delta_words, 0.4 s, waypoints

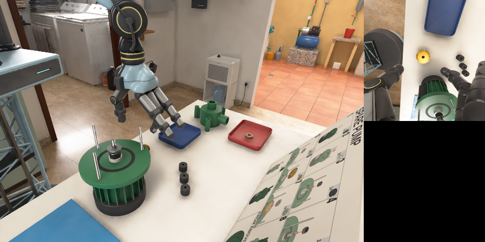R -116 342 570, 1 100 -1, 88 -2 -48, 92, tips 0 -64 176, 30 125 157, 0 52 178, -30 125 157. Base. Camera 467, 2 51 86, 100 -3 0

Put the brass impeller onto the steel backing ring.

R down 57 away 4 tipaway 0 close 21t500514500i500500500m500493500r500501500 B500500499
